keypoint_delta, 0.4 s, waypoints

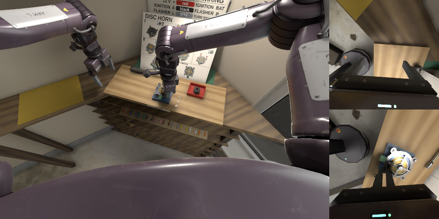R 15 513 386, 0 100 0, -16 0 99, 9. L -296 476 476, 0 100 0, 32 0 95, 110. Base. Camera 590, 0 86 50, 100 0 0

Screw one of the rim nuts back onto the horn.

R498500500484501515520501488 L500500500500500500500500500 B500500500
